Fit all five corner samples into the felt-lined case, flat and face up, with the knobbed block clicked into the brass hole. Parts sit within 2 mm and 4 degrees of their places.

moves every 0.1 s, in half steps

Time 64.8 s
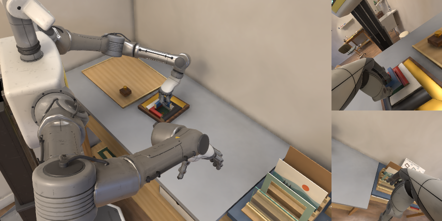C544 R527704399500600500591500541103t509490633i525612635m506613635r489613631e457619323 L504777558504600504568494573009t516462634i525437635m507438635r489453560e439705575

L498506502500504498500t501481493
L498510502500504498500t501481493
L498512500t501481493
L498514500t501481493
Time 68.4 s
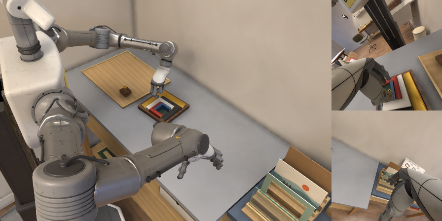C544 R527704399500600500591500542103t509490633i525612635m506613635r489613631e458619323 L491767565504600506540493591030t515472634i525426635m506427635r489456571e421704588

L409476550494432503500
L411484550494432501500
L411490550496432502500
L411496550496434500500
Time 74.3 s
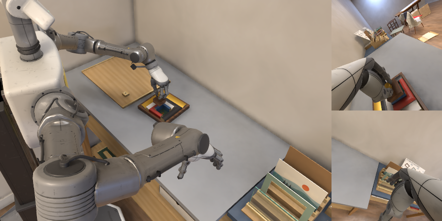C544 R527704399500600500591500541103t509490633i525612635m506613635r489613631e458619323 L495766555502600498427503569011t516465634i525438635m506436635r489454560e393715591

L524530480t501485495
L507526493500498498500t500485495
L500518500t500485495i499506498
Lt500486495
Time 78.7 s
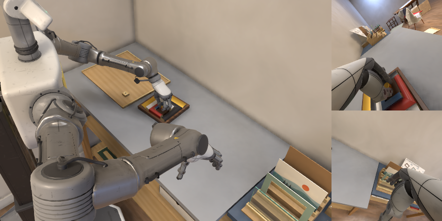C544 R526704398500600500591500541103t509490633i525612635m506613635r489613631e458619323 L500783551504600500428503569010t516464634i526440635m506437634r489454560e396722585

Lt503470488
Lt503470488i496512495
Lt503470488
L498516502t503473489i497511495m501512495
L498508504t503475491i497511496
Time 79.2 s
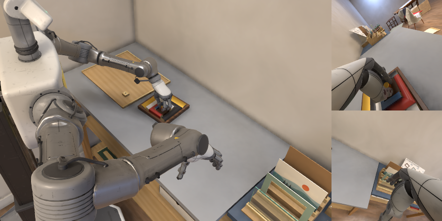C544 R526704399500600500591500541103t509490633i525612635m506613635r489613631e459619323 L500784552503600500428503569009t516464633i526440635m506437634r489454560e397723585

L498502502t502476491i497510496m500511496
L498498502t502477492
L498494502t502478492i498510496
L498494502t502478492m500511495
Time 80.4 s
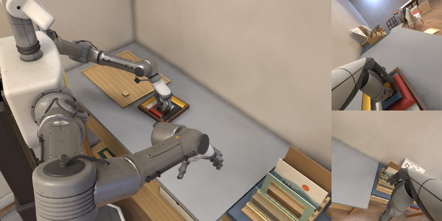C544 R527704399500600500591500541103t509490633i525612635m506613635r489613631e458619323 L500783552503600500428502569012t516465634i527438635m505436636r489454560e396722585

Li500499500
Lt500500499m500499499
Lt500501500i499499500
Lt499504500i499495500m500495500r500500501
Lt499508500i500489499m500492500r500502505
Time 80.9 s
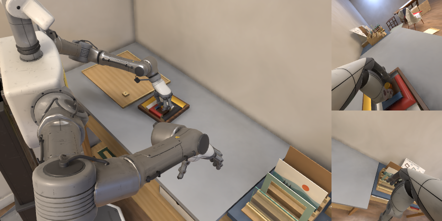C544 R527704399500600500591500541103t509490633i525612635m506613635r489613631e458619323 L500783552503600500428502569017t516467634i526435635m505433635r489454560e396722585

Lt498510500i499486499m501489500r500501506
Lt499509500i500489500m501491500r500501506
Lt499505500m501494500r500501506
Lr500501505
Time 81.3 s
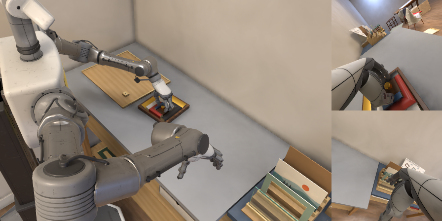C544 R527704399500600500591500541103t509490633i525612635m506613635r489613631e458619323 L500783552503600500428502569041t514478634i526421635m506421635r489456568e396722585

Lr500501503
hold
L498490500
L498476500
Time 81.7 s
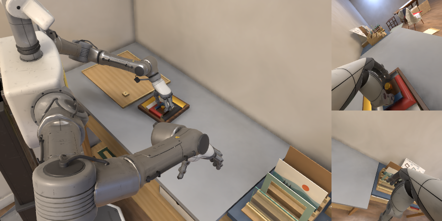C544 R527704399500600500591500541103t509490633i525612635m506613635r489613631e458619323 L500782552503600500428502569042t514478634i526421635m507420635r489457571e396722585

L498458502
L498442500
L498428500
L498418500
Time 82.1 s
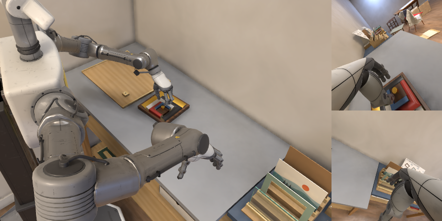C544 R527704399500600500591500541103t509490633i525612635m506613635r489613631e458619323 L500769552503600500428502569042t514478634i526421635m507420635r489457571e396718589

L498422500
L498434502
L498452500
L498468500
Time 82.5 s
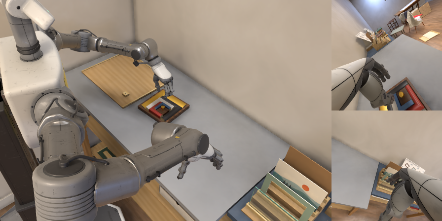C544 R527704399500600500591500541103t509490633i525612635m506613635r489613631e458619323 L499758552503600500428502569042t514478634i526421635m507420635r489457571e397712592

L498480502
hold
hold
L498500500
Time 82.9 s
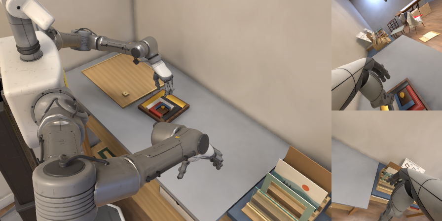C544 R527704399500600500591500541103t509490633i525612635m506613635r489613631e458619323 L500755552503600500428502569042t514478634i526421635m507420635r489457571e397711593

hold
hold
hold
hold
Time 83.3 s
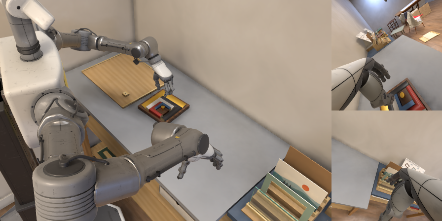C544 R527704399500600500591500541103t509490633i525612635m506613635r489613631e458619323 L500755552503600500428502569042t514478634i526421635m507420635r489457571e397711593

hold
hold
hold
hold
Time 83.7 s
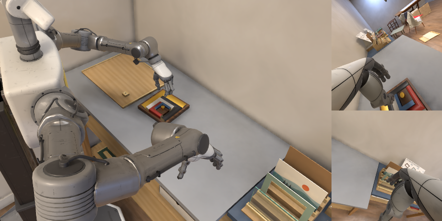C544 R527704399500600500591500541103t509490633i525612635m506613635r489613631e458619323 L500755552503600500428502569042t514478634i526421635m507420635r489457571e397711593

done
